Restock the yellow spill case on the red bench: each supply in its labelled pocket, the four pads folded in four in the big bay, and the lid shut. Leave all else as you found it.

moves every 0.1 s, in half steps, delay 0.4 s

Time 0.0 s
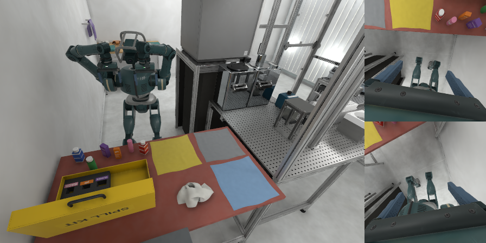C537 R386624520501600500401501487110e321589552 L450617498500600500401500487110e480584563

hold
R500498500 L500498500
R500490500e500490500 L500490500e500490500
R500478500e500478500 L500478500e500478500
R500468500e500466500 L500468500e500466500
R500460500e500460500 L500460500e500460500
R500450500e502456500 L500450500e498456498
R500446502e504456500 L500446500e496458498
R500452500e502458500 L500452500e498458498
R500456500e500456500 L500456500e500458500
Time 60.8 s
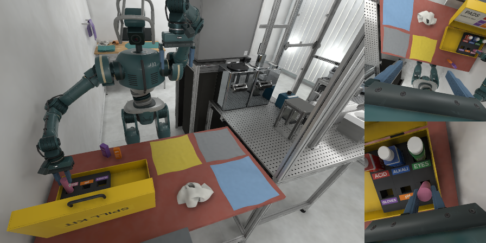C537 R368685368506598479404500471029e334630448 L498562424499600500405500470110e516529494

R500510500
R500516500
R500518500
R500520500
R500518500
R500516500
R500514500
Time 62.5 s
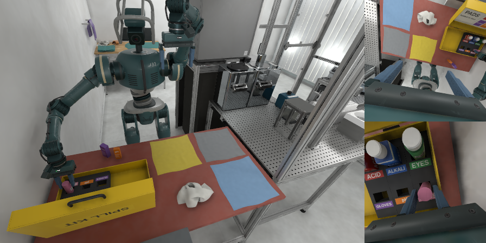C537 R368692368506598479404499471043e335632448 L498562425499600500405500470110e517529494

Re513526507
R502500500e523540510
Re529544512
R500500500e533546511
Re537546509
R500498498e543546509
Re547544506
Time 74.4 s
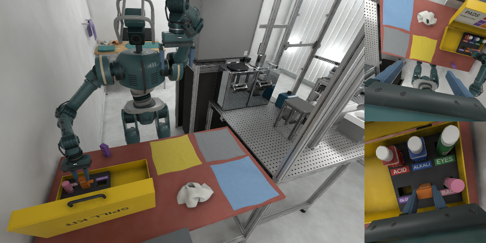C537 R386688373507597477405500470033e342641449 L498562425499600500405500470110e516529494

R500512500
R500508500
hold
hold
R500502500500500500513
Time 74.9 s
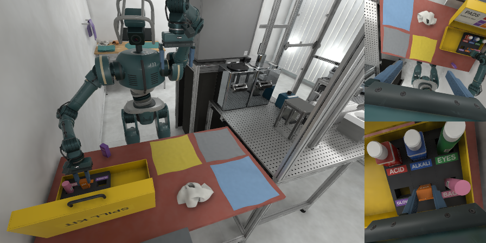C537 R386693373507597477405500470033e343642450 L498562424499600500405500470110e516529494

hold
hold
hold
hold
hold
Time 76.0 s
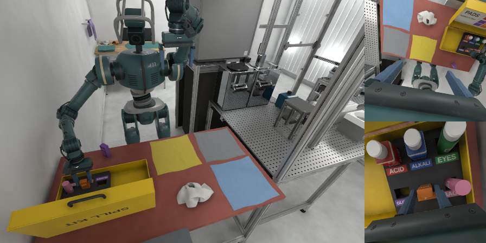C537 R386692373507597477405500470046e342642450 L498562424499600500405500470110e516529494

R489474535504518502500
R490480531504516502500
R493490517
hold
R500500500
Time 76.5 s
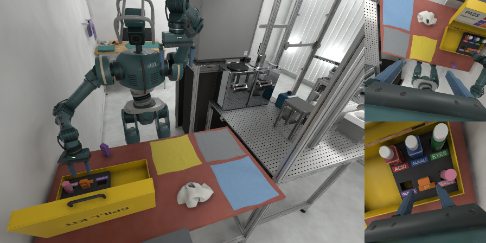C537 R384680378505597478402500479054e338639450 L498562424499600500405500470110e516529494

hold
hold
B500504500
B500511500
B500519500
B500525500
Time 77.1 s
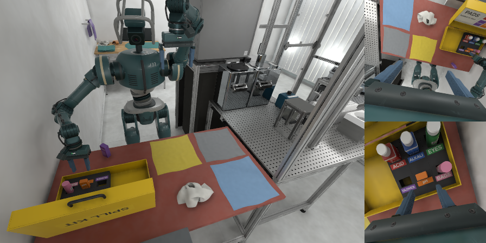C537 R383678382503598480401500484054e336638452 L498562424499600500405500470110e516529494

B500530500
B500533500
B500533500
B500531500
B500528500
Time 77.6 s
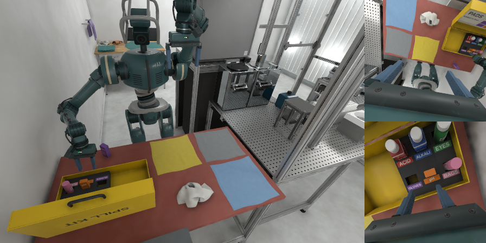C537 R391678384503598480401500484054e343638454 L506562427500600500405500470110e523529496

B500523500
B500516500
hold
hold
hold
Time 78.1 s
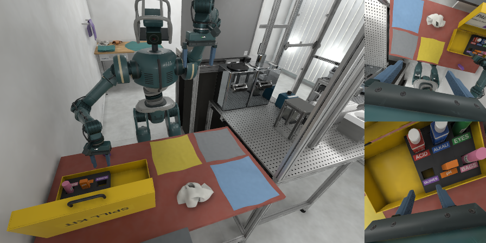C537 R406678389503598480401500484054e359638459 L522562432499600500405500470110e539529501

hold
hold
hold
hold
R496500506500504500500
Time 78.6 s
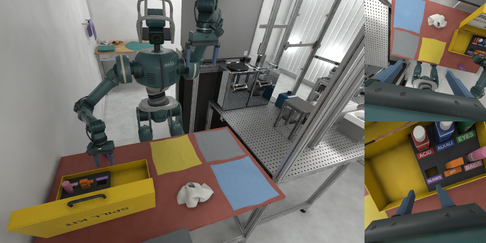C537 R409679390503598480401500484054e363638460 L524562433500600500405500470110e543529502

R493500515500508500500
R488502523500512500500
R484504531500516500503
R481504542500522500500
R478504548500526500500
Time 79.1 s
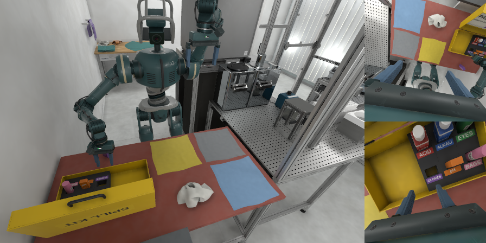C537 R409678391503598479401500486054e362638460 L524562433499600500405500470110e543529502

R476504548500526500500
R478504548502526500500
R478506548502526498500
R478506548500526498503
R476504550500526500500
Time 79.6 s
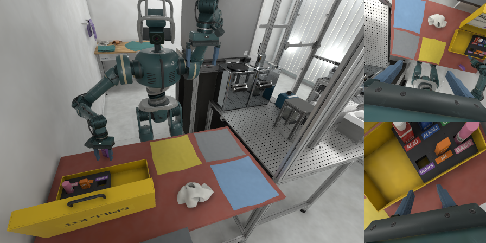C537 R404679401499598479400500504057e356637467 L524562433499600500405500470110e543529502

R476504550500526500504
R476506550502526500500
R476506550502526500500
R476508552500520500500
R476510556500512500500
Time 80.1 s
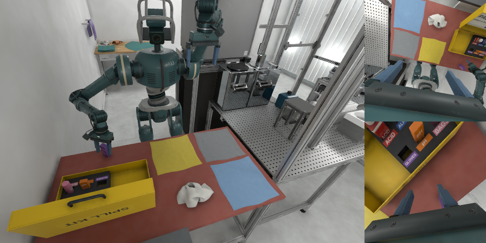C537 R398680414494598480404500528062e349633477 L524562433499600500405500470110e543529502

R476510554
R480510548
R485508535
R490506523
R495504512
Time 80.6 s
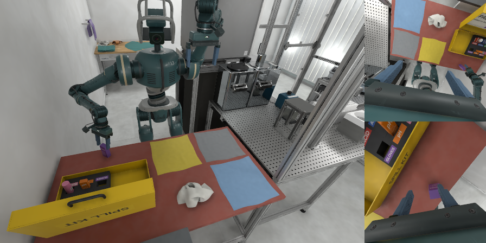C537 R391682427491598481410501544062e344629490 L524562433499600500405500470110e543529502

hold
hold
hold
R498512500
R498524500500500500497
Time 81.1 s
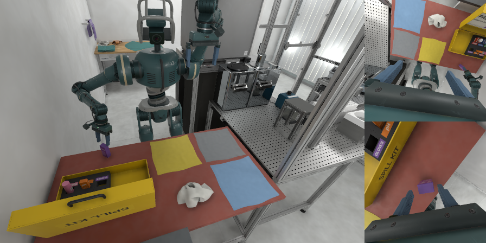C537 R388684434491598481410501544062e343629500 L524562433499600500405500470110e543529502

R500534500
R500538500
R500534500
R500528500
R500516500
hold
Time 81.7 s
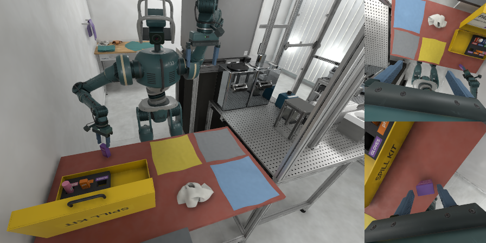C537 R388688434491598481410500544059e343630501 L524562433499600500405500470110e543529502

R500502500
hold
R500500500500500500475
hold
hold
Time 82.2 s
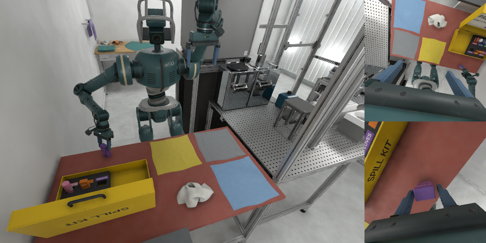C537 R388694435491598481410500544059e344632501 L524562433500600500405500470110e543529502

hold
hold
hold
hold
hold
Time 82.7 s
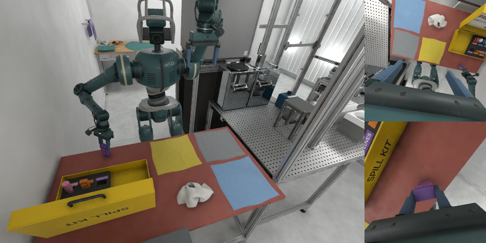C537 R388694435491598481410500544043e344632501 L524562433499600500405500470110e543529502

R500492500
R500484498
R500476498
R502470496
R503460490
R507454481
R510452469e494482454
R513450459
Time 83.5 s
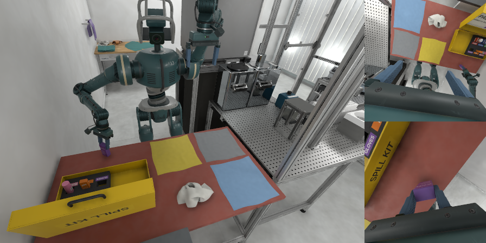C537 R388691434491598481410500544043e344631501 L524562433499600500405500470110e543529502

R512454455
R512460453500498500500
R512476455500488500500
R510488455500478500500
R511496457500472500500
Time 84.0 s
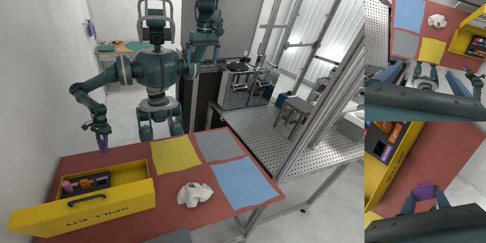C537 R390680428491598481410500544043e342628492 L524562433500600500405500470110e543530502

R511498457500472500500
R511498457500472500500
R511498457500474500500
R511500457498474500500
R511500457498474500500
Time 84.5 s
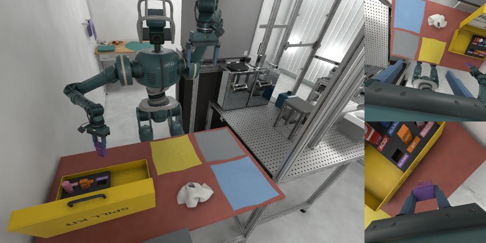C537 R393674416493598481405500532043e343623480 L524562433500600500405500470110e542530502

R511498457500472500500
R511498457500472500500
R511500457500474500500
R511500459498474500500
R511498459498474500500
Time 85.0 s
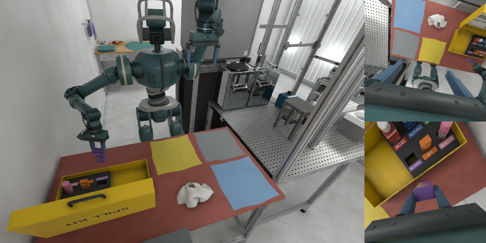C537 R396674405498598479400500508043e348626473 L524562433500600500405500470110e542530502

R511500457500474500500
R512504453500478500500
R514510453500484500500
R514516453
R513520457498498500500
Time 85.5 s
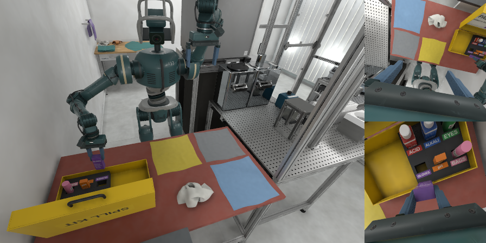C537 R399673394504598480402500483043e353630465 L524562433500600500405500470110e543530502

R510522469
R505522482
R503520490
R502514494
R502508496
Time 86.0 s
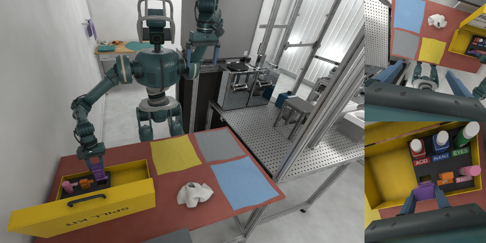C537 R402677382506598481404500471043e362634457 L524562433500600500405500470110e543530502

hold
R500500500
hold
hold
R498504502
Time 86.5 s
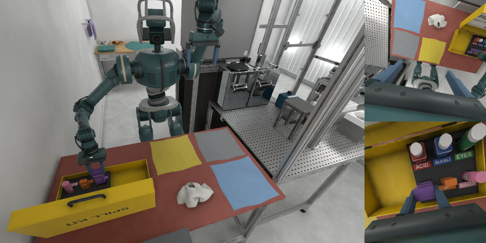C537 R403681379506598480404500471043e365636456 L524562433500600500405500470110e543530502

R498508502
R498510500
R500510500
R500510500
R500508502
R500508500
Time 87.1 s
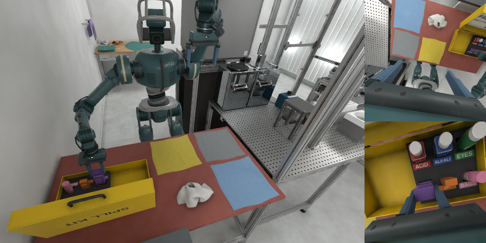C537 R403682379506598480404500471043e365636456 L524562433499600500405500470110e543530502

R500506500
R500506500
R500506500
R500506500
R500504500
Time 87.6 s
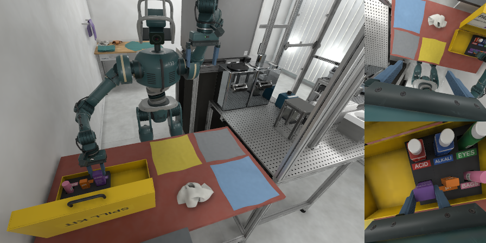C537 R403685379506598480404500471043e365637456 L524562433499600500405500470110e543530502

R500502500
hold
hold
R500506500
R500510500
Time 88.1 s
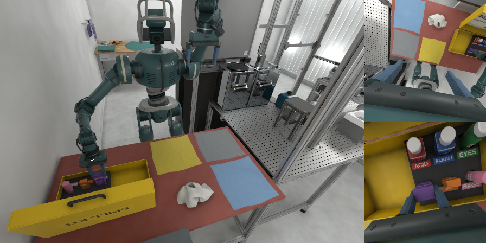C537 R403686379506598480404500471043e365638457 L524562433499600500405500470110e543530502

R500516500
R500518500
R500520500
R500518500
R500516500
R500514500
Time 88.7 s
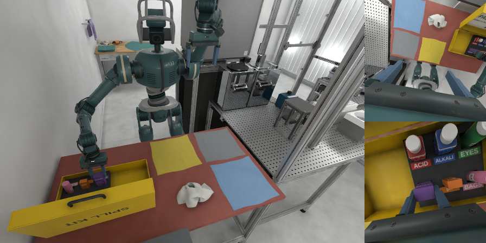C537 R403689379506598480404500471043e366638457 L524562433499600500405500470110e543530502

hold
hold
hold
R500500500500500500514
hold
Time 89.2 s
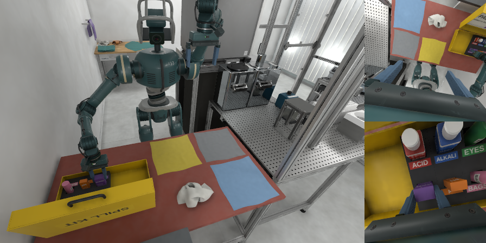C537 R403693379506598480404500471043e366640457 L524562433499600500405500470110e543530502

hold
hold
hold
hold
R500492500
R500482500
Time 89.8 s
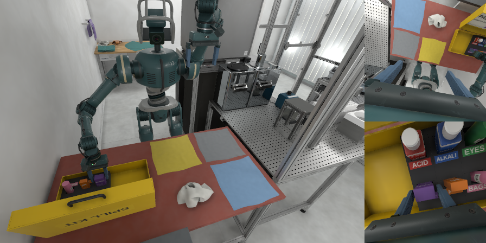C537 R403693379506598480404500471057e366640457 L524562433499600500405500470110e543530502

R500474500
R500470502
R502466504
R505462510
R512466525
R521474540
R531484556502498500500
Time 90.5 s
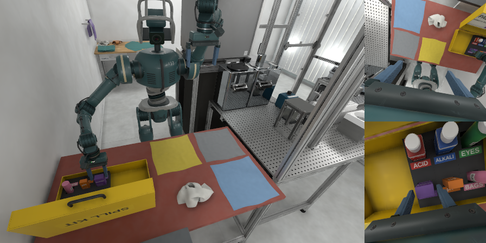C537 R403688379506598480404500471057e365638457 L524562433499600500405500470110e543530502

R535488561502494500500
R535498557502482502500
R532504550502472504500
R530508544502468504500
R530508544502468504497
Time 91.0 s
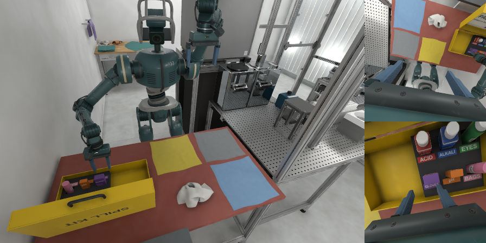C537 R407680387506598480405500470057e362637459 L524562433499600500405500470110e543530502

R530508544502468504500
R529508542504468504500
R529508542504468504500
R529508542502468504500
R530508544502468504500
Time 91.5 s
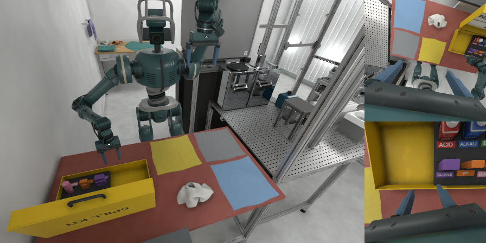C537 R416681400508598483414498449056e359637463 L524562433499600500405500470110e543530502

R529508542502468504497
R529508542502468504500
R529506542502468504500
R529506542502468506500
R529508542502468506500
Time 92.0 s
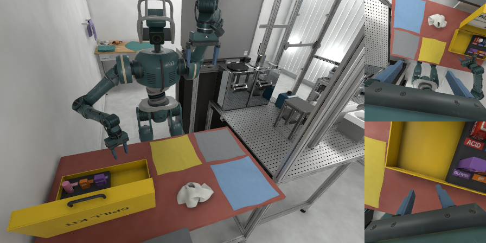C537 R423683411508599488432496426054e359637463 L524562433500600500405500470110e542530502

R527508542502468504500
R529508542502468504497
R527508542502468504500
R527508542502468504500
R530508544502468504500
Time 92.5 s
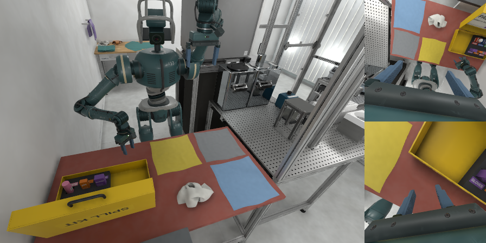C537 R431685422507599492457495410051e362639462 L524562433500600500405500470110e542530502

R529506542502468504500
R527506540502468506500
R527508542502468506497
R527508542502468504500
R529508540502468504500
